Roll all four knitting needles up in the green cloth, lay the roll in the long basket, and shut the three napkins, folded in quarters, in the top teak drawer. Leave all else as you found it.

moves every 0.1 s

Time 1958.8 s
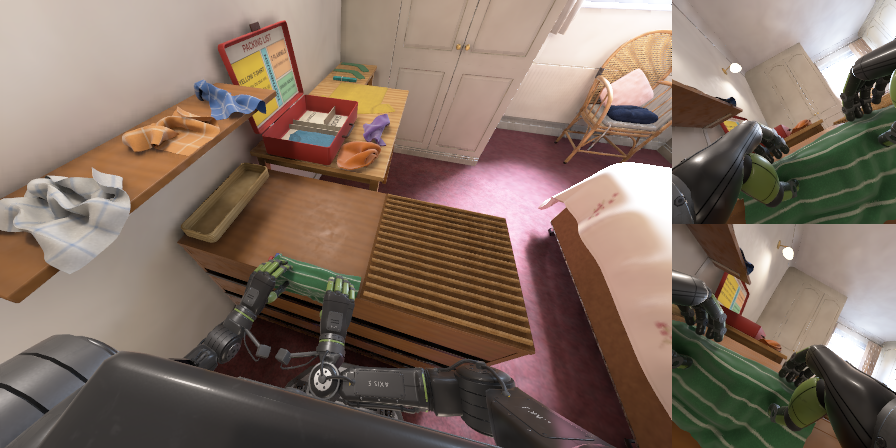C550 R498652314502563578520423561039t515519624i521574626m504574626r488573622l472575609e567624253 L465652324546556569482582446037t515480624i521428626m504427626r488429622l472427609e403613222 E512550

R501499500t500502500 Li500501500
R501499500500500500500t500501500i500498500m500499500r500495500l500495500 L500500500t500499500i500501500m500501500r500504500l500504500
R501500500501500500500r500497500 L500500499501500500500
R500500499503500499500t500501500i500498500m500498500l500497500 L500500499502500500500m500501500
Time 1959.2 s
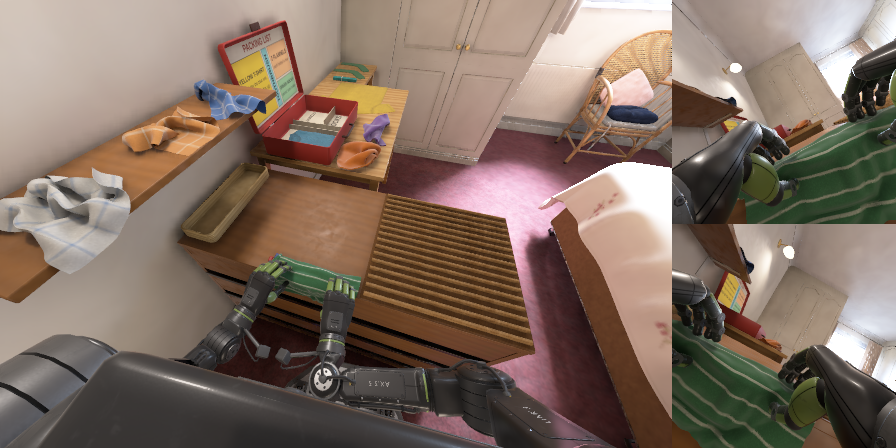C550 R498652314502562578520423561036t515521625i521571626m504573626r488567622l472569609e567624253 L464652324546556569482582446035t515479624i521429626m504428626r488433622l472431609e403613222 E512550

R500500498504500499500t500502500m500498500r500498500 L501500499503500499500t500499500i500501500m500501500l500501500
R500501498505500499500i500498500l500498500 L501500499503500499500t500498500i500501500r500501500l500501500
R500501498506500499500t500502500m500498500r500498500 L500501499503500499500r500502500
R499501498506500498500t500502500i500498500r500498500l500498500 L500501499503500499500i500501500m500501500l500501500
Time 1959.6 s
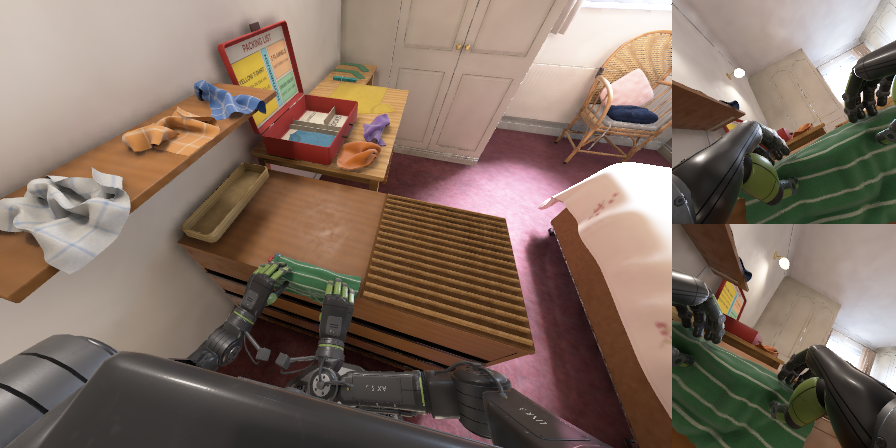C550 R498652313504556583518418554032t516523625i521569626m504570626r488565622l472567609e565625252 L464652324547551572484585450033t515477624i521430625m504429625r488434622l472432609e403613222 E512550

R500501498505500498500m500498500r500498500l500498500 L500500499503500499500t500499500i500502500r500502500l500501500e498500504
R500501498504500499500t500502500i500498500r500498500l500498500 L500500499503500499500t500499500m500501500l500502500
R500500499503500499500m500498500l500498500 Lm500501500r500502500
Rt500502500i500498500r500498500 L501500500501500500500t500498500m500501500
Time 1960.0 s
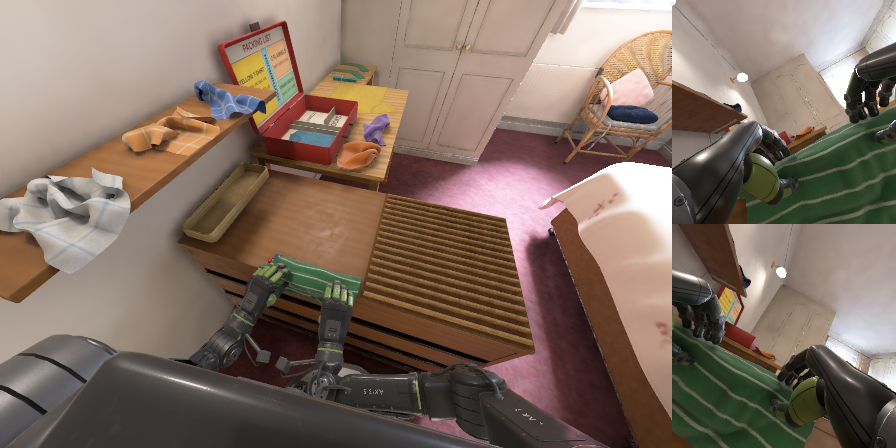C550 R497652312505551586516415549028t516524625i521567626m504568626r488563622l473564609e564625252 L464652323548548573485587453030t515476624i521431625m504430625r488435622l472434609e403613223 E512550

R501500500t499502500m500498500l500498500 Li500501500m500501500r500502500l500501500
Rt499502500i500498500r500498500 Lm500501500
Rt500502500m500498500r500497500l500498500 Lt500499500i500501500m500501500r500502500l500501500
Rt500502500i500498500m500498500 Li500501500m500501500l500501500
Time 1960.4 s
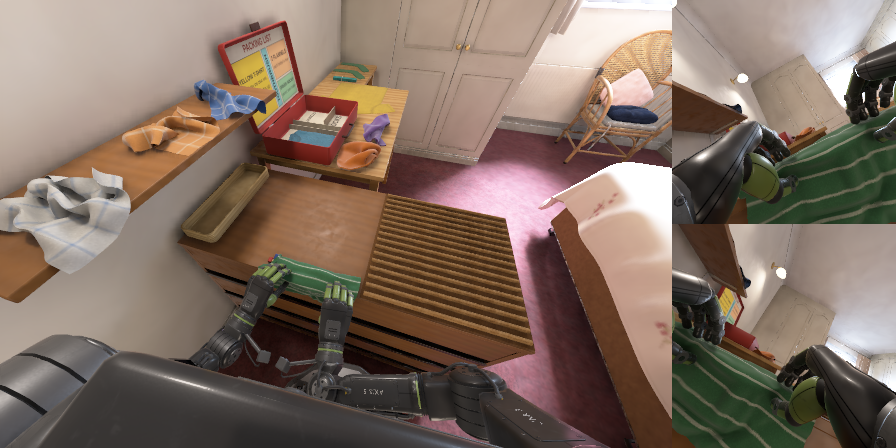C550 R497652312505551586516415549024t515527625i521565626m504566626r487562623l473562609e564625252 L464652323548548574485587453028t516475624i521433625m504431625r488436622l472435609e403613223 E512550

Rr500496499l500498500 Lt500499500m500501500r500502499l500501500
Rt500502500i500498500m500498500 Li500501500m500501500r500502499l500501500
Rr500496499l500498500 L500500501t500498500m500501500l500501500
Ri500498500m500498500r500495499 Li500501500m500501500r500502500
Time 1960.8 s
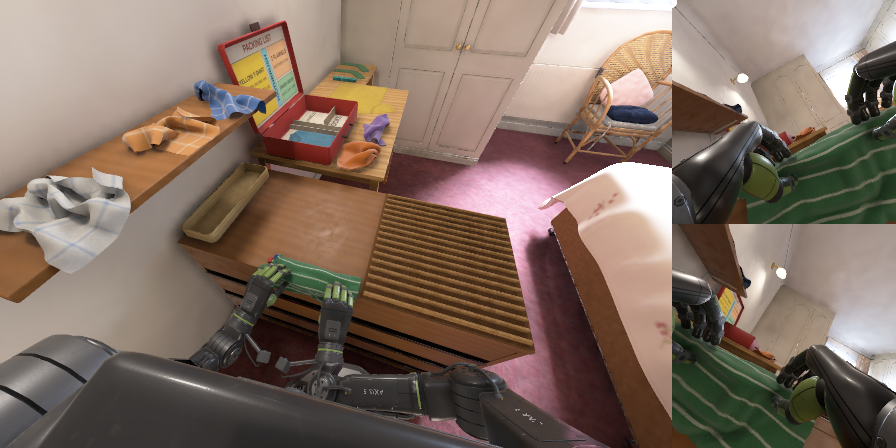C550 R497652312505551586516414549020t515529625i521563626m504564626r487562622l473560609e564625252 L464652323548548574485587453025t516473624i521434625m504433625r488437622l472436609e403613223 E512550

Rt500502500r500498499l500498500 L501500501m500501500l500501500
Ri500498500m500498500 Li500502500m500501500r500503500l500501500
Lt499499500m500501500l500502500
Rt500502500i500498500m500498500l500498500 Lm500501500
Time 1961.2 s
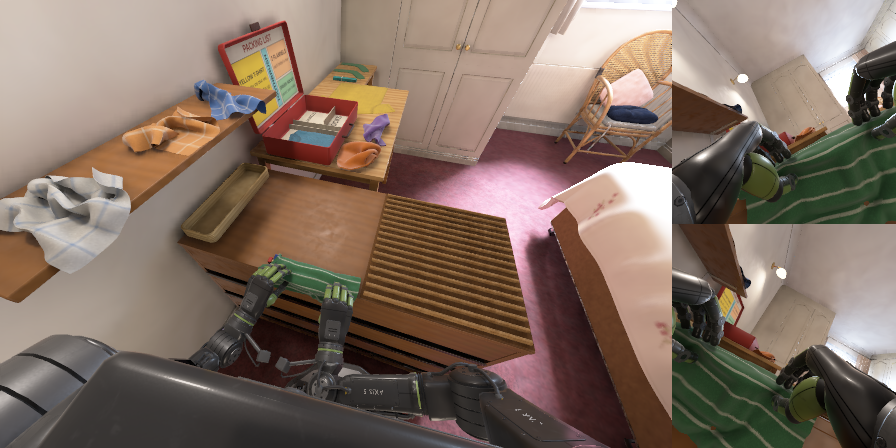C550 R497652312505551586516414549016t515530625i521561626m504562626r487562622l473559609e564625252 L464652323548548574484587453023t515473624i520435625m504434625r487438622l472437609e403613223 E512550

Rr501499500 Lt500498500m500501500r500503499
Li500501500m500501500
Rt500501499i500498499m500498499l500499500 Lm500501500l500501500
R501500502498500501500t500500499i500500499m500499499r500500499l499501500 L501500502498500500500r500501500l500499500
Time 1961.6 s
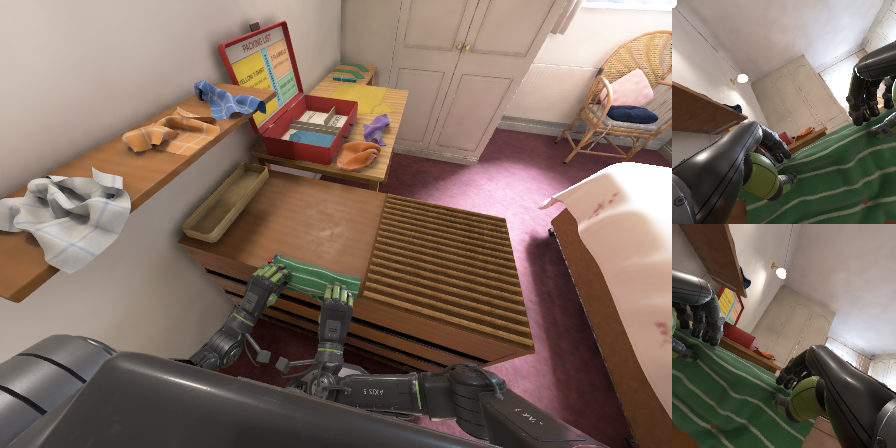C550 R497652312505551586516415549013t516532624i521559625m504562626r488562622l473557609e564625252 L464652323548548574484587453020t515471624i520436625m504435625r487438622l472438609e403613223 E512550

R501500503496500502500t499499500i500502500m500500499r500501499l499505500 L501500502496500501500t500502500i501498500m500499500r500497500l500495500
R502499504493500502500t499493500i500509500m500507500r500507500l499512500 L501499503494500502500t500504500i501495500m500496500r500493500l500491500
R502499504492500503500t500496500i500505500m500504500r500504500l501508500 L502498504493500502500t500503500i500496500m500497500
R502498504492500503500t500492500i500509500m500508500r500507500l500510500e505497504 L502498504493500502500t500504500i500495500m500496500r500493500l500494500
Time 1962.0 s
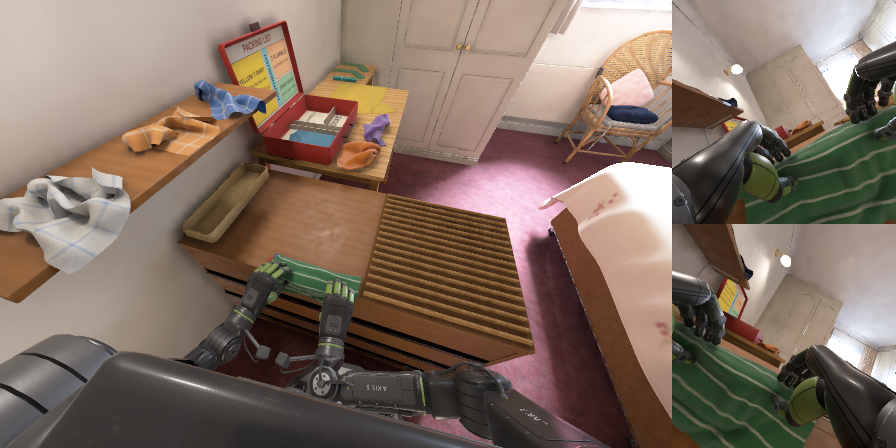C550 R498652313503558581519420557024t515528624i521566625m504567625r488567622l472566609e566625252 L464652324546555570483583447026t515474624i521432625m504432625r487432622l472431609e402613223 E512550

R503498504492500503500t500497500i500503500m500503500r500503500l500505500 L502498503493500502500i500497500r500497500
R502498503492500503500t500494500i500506500m500505500r500505500l500507500 L502498503493500502500t500504500i500496500m500496500r500497500l500496500
R501498502493500502500t500497500i500502500m500502500 L502498502493500502500t500502500i500498500m500498500l500498500
R501498502494500502500i500502500r500502500 L501498501494500502500
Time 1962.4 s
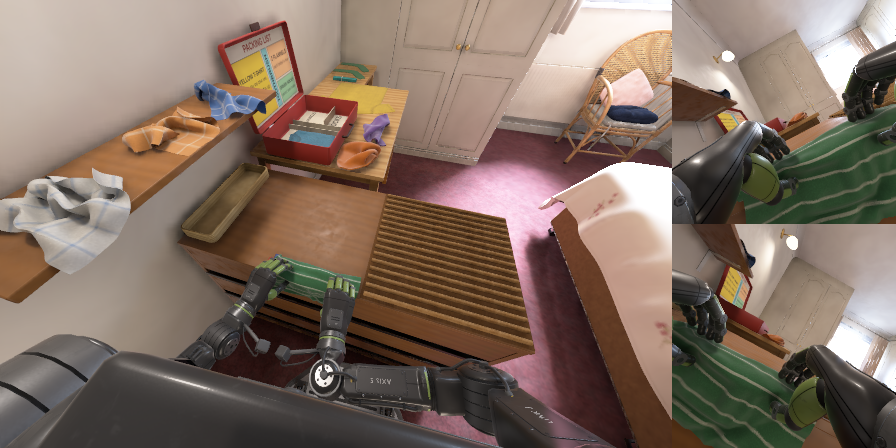C550 R498652314501568573522428566035t515522624i521572625m504572625r488573622l473575609e568624253 L465652325544564563480575437034t515478624i521428625m504428625r487428622l472426609e402612222 E512550

R501499502494500502500i500499500r500499500l500499500 L501499501495500502500i500501500m500501500r500501500l500501500
R501500501495500502500r500499500l500499500 L501500501496500502500
R501500501495500502500t500501500m500499500r500499500l500499500 L501500501496500502500t500499500i500502500
R501500501496500501500r500494500l500494500 L501500501496500501500t500498500i500501500r500506500l500506500
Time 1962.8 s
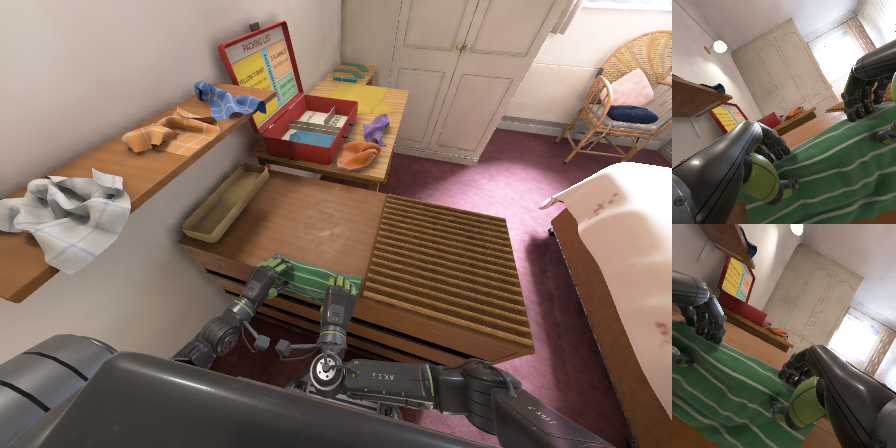C550 R498652314499574568524435572034t515522624i521571625m504572625r488571622l473574609e569624253 L465653325543569558478571433033t515477624i521430625m504429625r487429622l472427609e402612221 E512550

R501501500498500501500t500502500i500499500m500498500r500498500l500498500
Rt500501500m500499500r500495500l500496500 Lt500498500
R501502500501500500500t500501500i500498500m500498500r500499500l500501500 L500502500500500500500m500501500r500502499
R501502499503500499500i500499500m500499500r500494499l500497500 L500502499502500500500i500501500r500502499
